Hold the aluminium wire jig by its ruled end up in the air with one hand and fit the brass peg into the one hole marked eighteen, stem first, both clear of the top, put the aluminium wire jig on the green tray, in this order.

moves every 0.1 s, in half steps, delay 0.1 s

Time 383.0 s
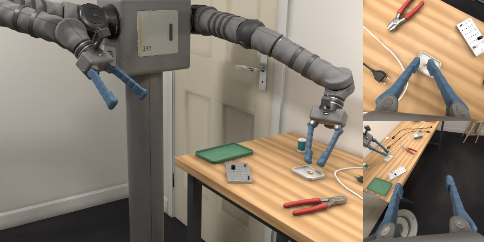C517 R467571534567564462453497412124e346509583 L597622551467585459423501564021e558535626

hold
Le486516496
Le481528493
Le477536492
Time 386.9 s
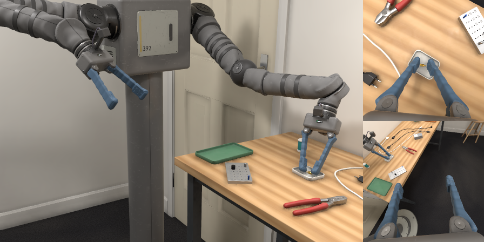C517 R467571534567564462453497412124e346509583 L594629552470588464425502566021e555570636

hold
hold
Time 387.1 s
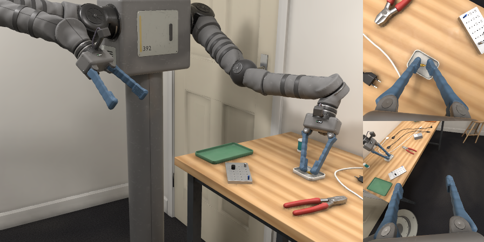C517 R467571534567564462453497412124e346509583 L594629552470588464425502566016e555570636

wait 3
L500488500500504498500
L500474500499510494500
L500462500496520489500
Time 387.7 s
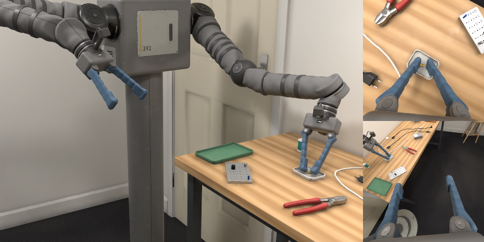C517 R467571534567564462453497412124e346509583 L594629552470588464425502566016e555570635

L498460502495530483500
L493462503493538481500
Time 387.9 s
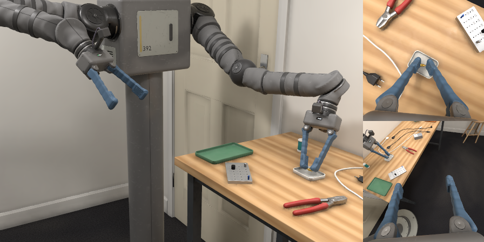C517 R467571534567564462453497412124e346509583 L594625552471589464429506571016e553570634

L487464506493540479500
L478470509495542479500
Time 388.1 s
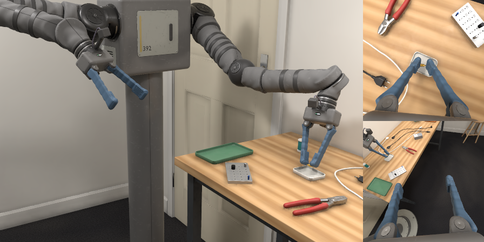C517 R467571534567564462453497412124e346509583 L594622553473590465438511578016e552570634

L470478511495544479500
L467484515495544481500e468522499
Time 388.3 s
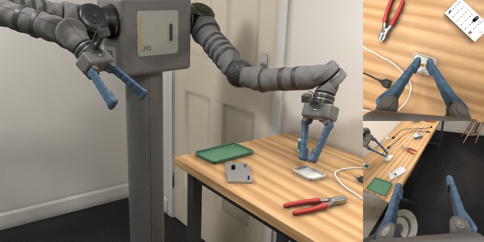C517 R467571534567564462453497412124e346509583 L592620553475591467449516584016e548571633

L463490516495544481500e472530508
L463496516495544481500e481536515
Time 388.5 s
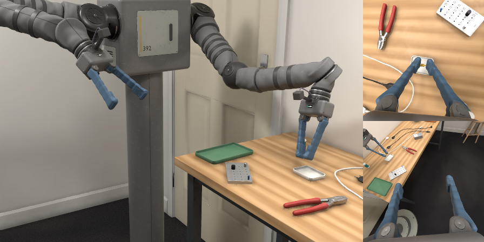C517 R467571534567564462453497412124e346509583 L589618555476592469461520590016e546574633

L461498516497544481500e490538523
L461500516497544481500e500538526
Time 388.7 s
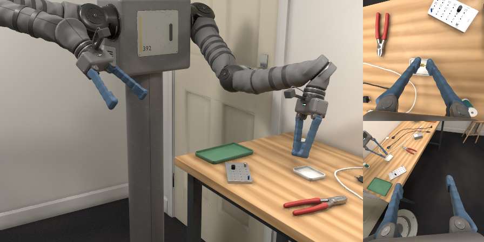C517 R467571534567564462453497412124e346509583 L586618556478593470474524594016e544577635

L463500516497544483500e507538530
L461500516497546483500e505534529
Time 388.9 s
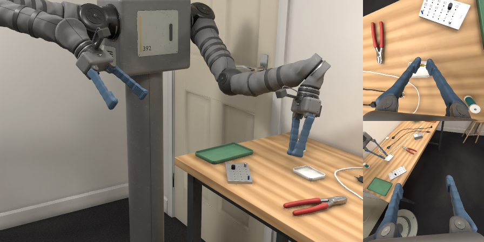C517 R467571534567564462453497412124e346509583 L583618557480594472487526596016e544581637

L461500516496546485500e499528522
L461502516496546485500e501526522
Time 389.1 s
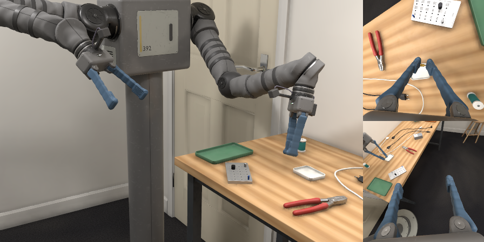C517 R467571534567564462453497412124e346509583 L579618559481595474502527596016e544583640

L461502516498546486500e499524520
L463500516499546484500e501522520
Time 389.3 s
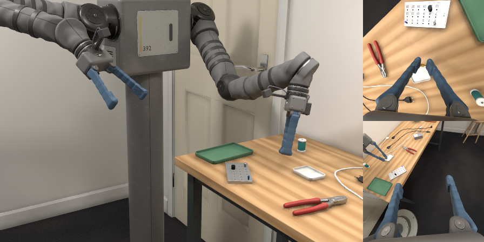C517 R467571534567564462453497412124e346509583 L576618560482595475516528595016e544586642

L461500516499546484500e507520521
L461500516498546486500e503518519
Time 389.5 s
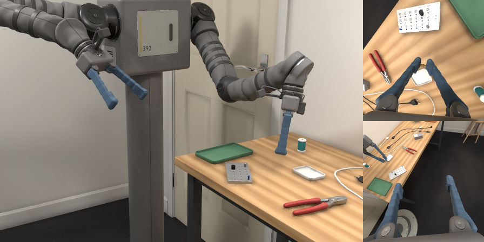C517 R467571534567564462453497412124e346509583 L573618561484596477529527592016e544588643

L461502516500546486500e509516520
L461502516500546486500e513514520
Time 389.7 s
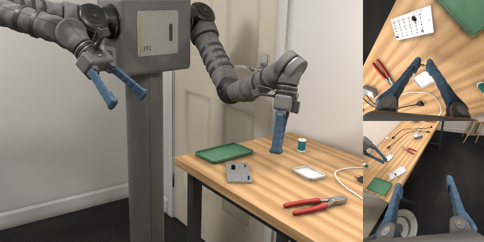C517 R467571534567564462453497412124e346509583 L570618563486597478543526587016e545589645

L461500514500546486500e523510522
L463500516500546488500e534506526
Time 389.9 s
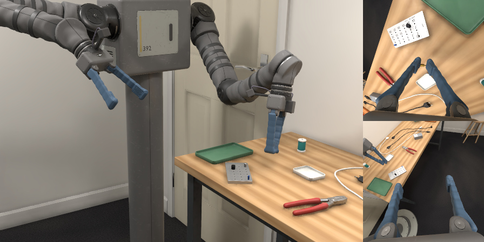C517 R467571534567564462453497412124e346509583 L566618564487597480555523580016e546590647

L461500516502546488500e544502527
L463500516502546488500e552496527
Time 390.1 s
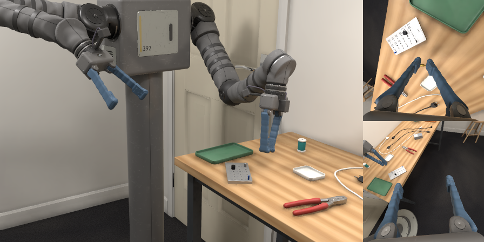C517 R467571534567564462453497412124e346509583 L563618565489598482566521572016e549591649

L461502516502546488500e557488525
L463502516502546490500e559482524
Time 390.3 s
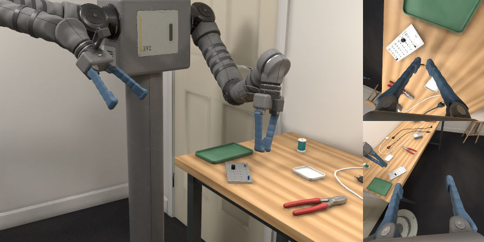C517 R467571534567564462453497412124e346509583 L560618567491598484576517563016e554590651

L463502518504548490500e558478519
L463502518504548490500e554472515
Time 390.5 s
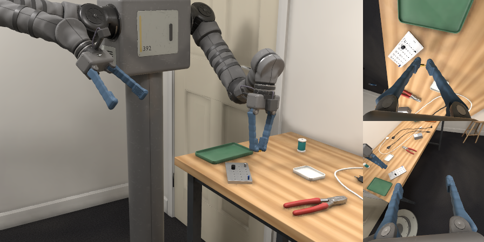C517 R467571534567564462453497412124e346509583 L557618568492599485584514552016e559589653

L463502516504548490500e543476509
L463506516504546490500e538476506
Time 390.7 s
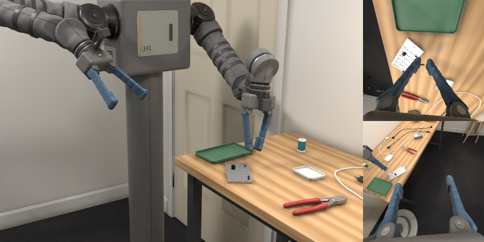C517 R467571534567564462453497412124e346509583 L554618570494599487591511540016e563587654

L465510515504546490500e524482502
L470518513505546493500
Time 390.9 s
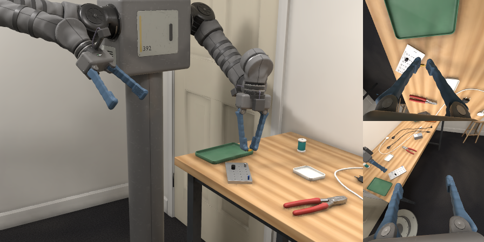C517 R467571534567564462453497412124e346509583 L551619571495599489596508527016e565585655

L478526509505544493500
L487530506503538494500
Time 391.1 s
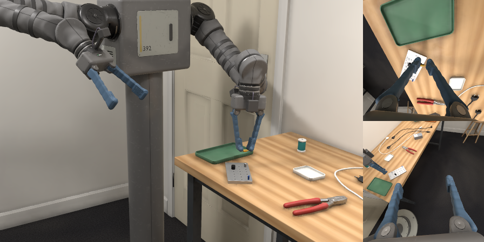C517 R467571534567564462453497412124e346509583 L548620572496600491599505514016e565585654

L493532503503530494500
L498522502501518496500
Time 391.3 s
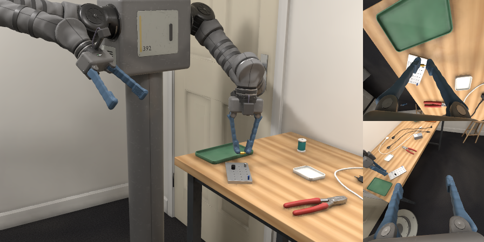C517 R467571534567564462453497412124e346509583 L547623572497600493600503503016e564586655

hold
hold
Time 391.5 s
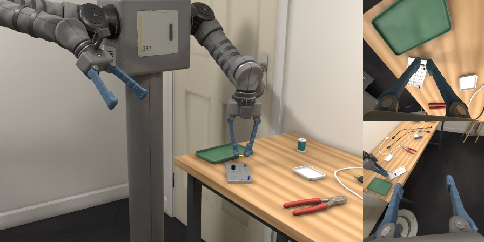C517 R467571534567564462453497412124e346509583 L547624573498600493600502498016e563586655

hold
hold
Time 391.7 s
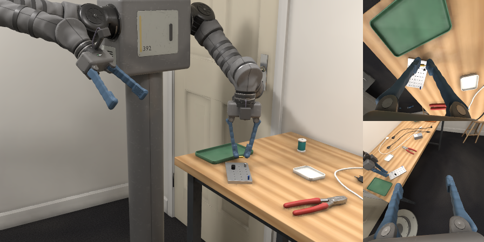C517 R467571534567564462453497412124e346509583 L547625573498600493600502497016e563587655

L502506498504508501500
L502512498506514499500
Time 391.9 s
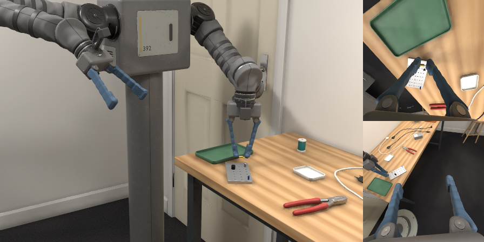C517 R467571534567564462453497412124e346509583 L547625573498600493600502496016e563587655

L502516498506516499500
L502518500504512499500
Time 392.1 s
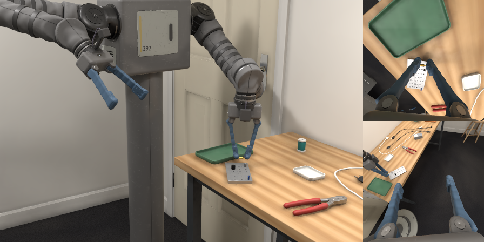C517 R467571534567564462453497412124e346509583 L547626572498600496600502491016e562586654

L502516500
L500514500
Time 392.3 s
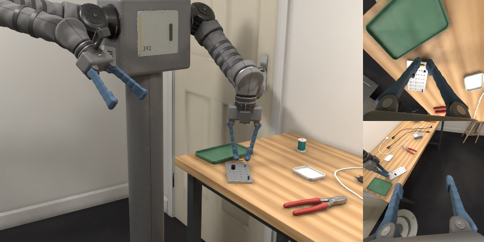C517 R467571534567564462453497412124e346509583 L547628572498600497599502489016e562586654

L500508500500502500500
L500504500500502500510
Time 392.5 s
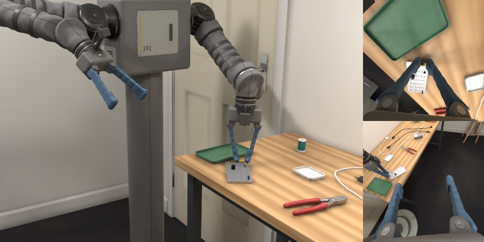C517 R467571534567564462453497412124e346509583 L547629572498600497599502488016e562587654

L500502500500500500507
L500500500
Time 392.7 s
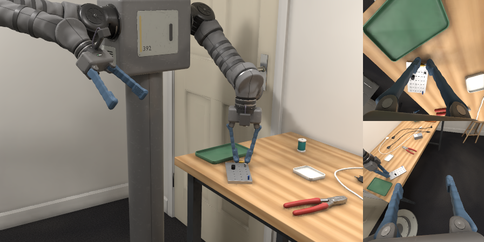C517 R467571534567564462453497412124e346509583 L547629572498600497599502488023e562587654

hold
hold
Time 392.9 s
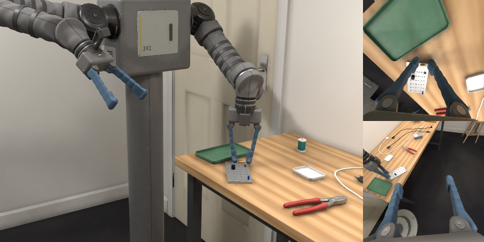C517 R467571534567564462453497412124e346509583 L547629572498600497599502488026e562587654

L500492500496500499500e497506504
L498484500492500501500
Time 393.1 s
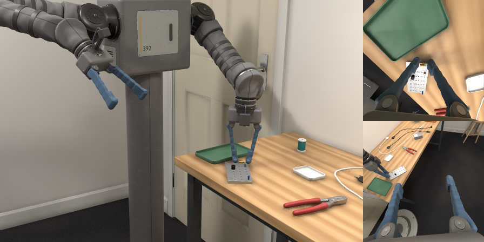C517 R467571534567564462453497412124e346509583 L547629572498600496599501488023e562587654

L494482499484500499500
L492486497476500500500
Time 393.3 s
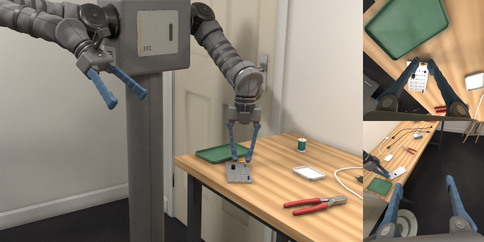C517 R467571534567564462453497412124e346509583 L547627572498600494599501488023e561588654

L486494498468500499500
L486496498464500498500
